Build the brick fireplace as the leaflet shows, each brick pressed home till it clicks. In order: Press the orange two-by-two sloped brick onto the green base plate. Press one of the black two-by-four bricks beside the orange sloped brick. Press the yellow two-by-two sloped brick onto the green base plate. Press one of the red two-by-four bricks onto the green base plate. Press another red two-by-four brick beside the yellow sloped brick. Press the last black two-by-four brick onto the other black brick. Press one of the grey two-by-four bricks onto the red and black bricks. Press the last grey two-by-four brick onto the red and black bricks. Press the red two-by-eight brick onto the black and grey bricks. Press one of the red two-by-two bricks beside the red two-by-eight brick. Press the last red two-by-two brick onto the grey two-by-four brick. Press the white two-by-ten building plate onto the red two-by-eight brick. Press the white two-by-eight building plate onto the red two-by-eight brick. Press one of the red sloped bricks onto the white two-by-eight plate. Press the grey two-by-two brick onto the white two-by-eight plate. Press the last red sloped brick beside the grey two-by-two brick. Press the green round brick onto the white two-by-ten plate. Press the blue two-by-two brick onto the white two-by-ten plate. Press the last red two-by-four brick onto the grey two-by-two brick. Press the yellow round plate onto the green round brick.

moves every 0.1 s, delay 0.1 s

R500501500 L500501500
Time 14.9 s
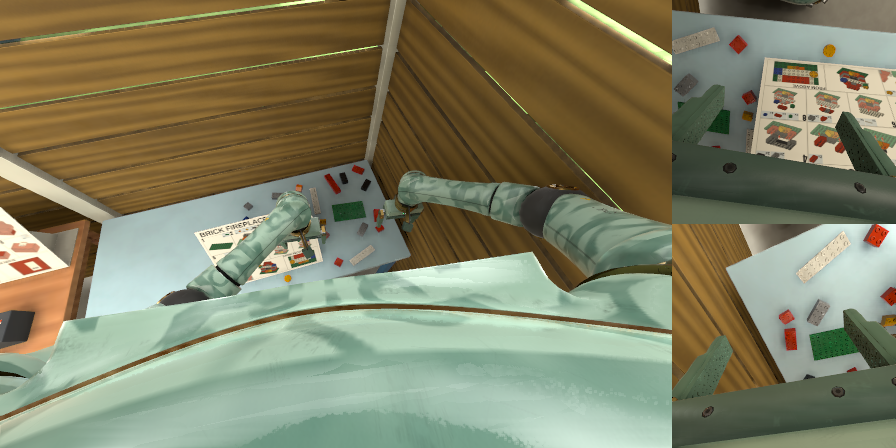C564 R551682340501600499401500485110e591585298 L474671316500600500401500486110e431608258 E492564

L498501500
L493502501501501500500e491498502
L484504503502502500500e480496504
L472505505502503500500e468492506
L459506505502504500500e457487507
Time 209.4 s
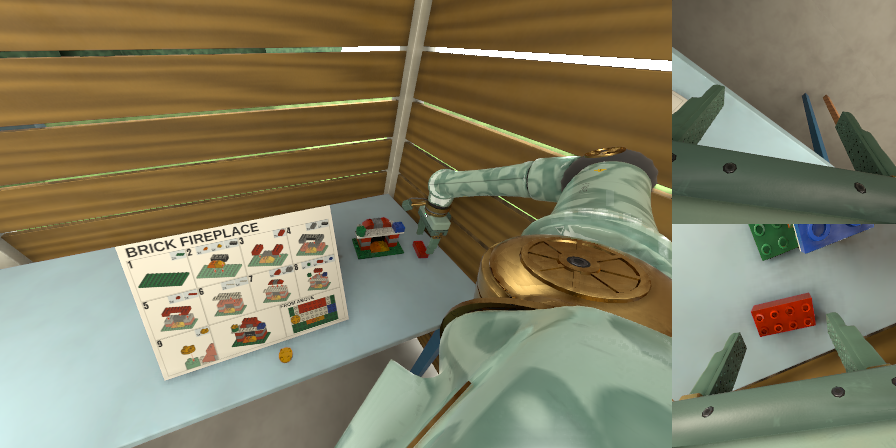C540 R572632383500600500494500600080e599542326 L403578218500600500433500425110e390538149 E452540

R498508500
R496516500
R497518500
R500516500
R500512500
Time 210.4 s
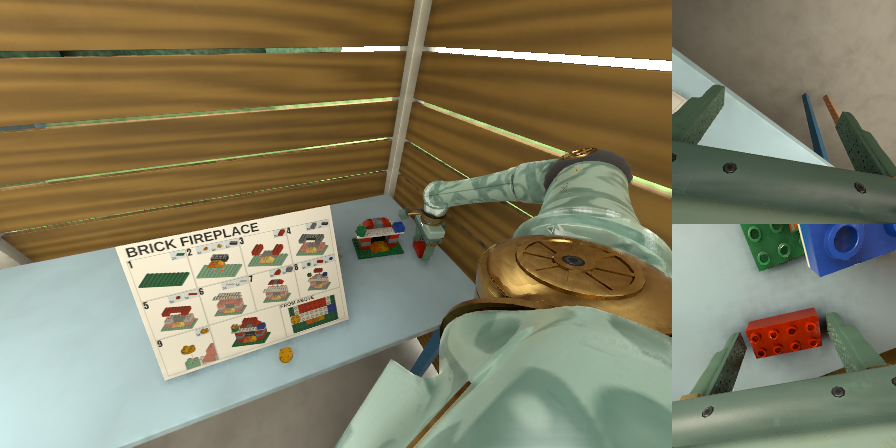C540 R571641383500600500494500600080e595544330 L403578218500600500433500425110e390538149 E452540

R500501500500500500460
hold
hold
R500500500500500500460
R500501500500500500490
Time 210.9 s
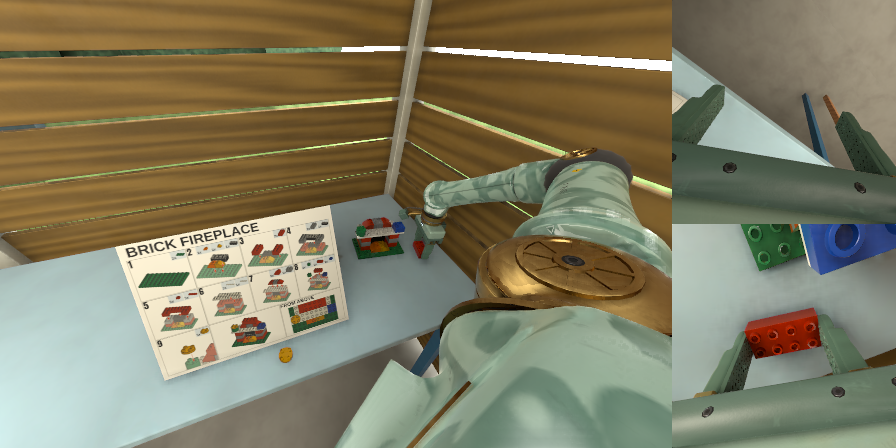C540 R570641383500600500494500600063e595544330 L403578218500600500433500425110e390538149 E452540

R500501500500500500490
R500501500500500500490
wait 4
R500489499500493500500
R500477500500485500500e511497490
R499468500500477500500e512498487
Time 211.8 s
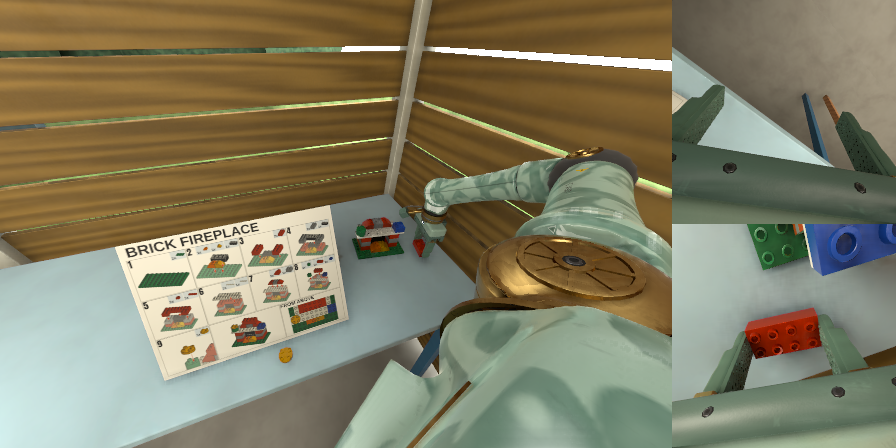C540 R570637383500600500486500599063e596543329 L403578218500600500433500425110e390538148 E452540

R495464501500471500500e510498489
R491461503500468499500e506498493
R487462505500467499500e502498497
R480467507500467500500e495500506
R473472510500467500500e490501511
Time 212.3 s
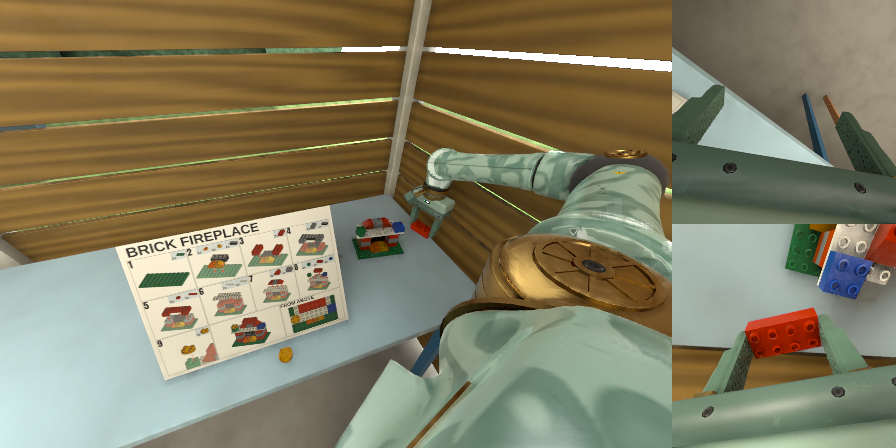C540 R564615386500600500431500572063e600542325 L403578218500600500433500425110e390538149 E452540

R466481512500467500500
R462489514500466500500
R460496515500466500500
R461501514500467500500
R463503513501469500500
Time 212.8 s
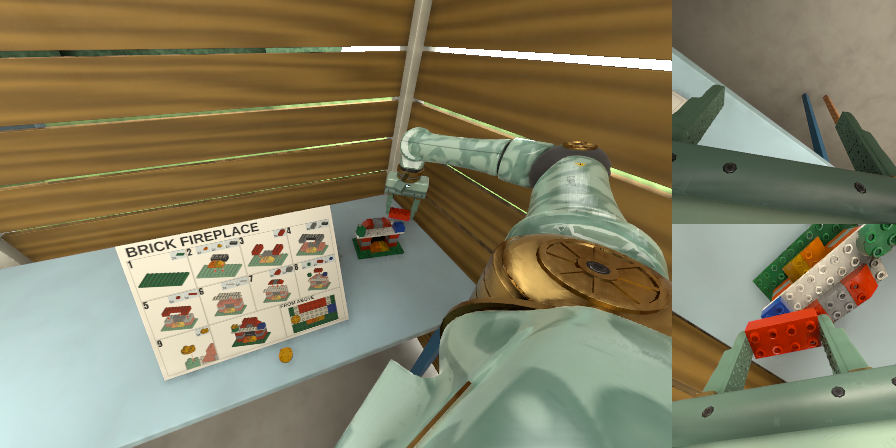C540 R546609392500600500403500523063e591543334 L403578218500600500433500425110e390538149 E452540

R467506512501473500500
R477511508501479500500
R488515504501486500500
R496510502
R499504500500498500500
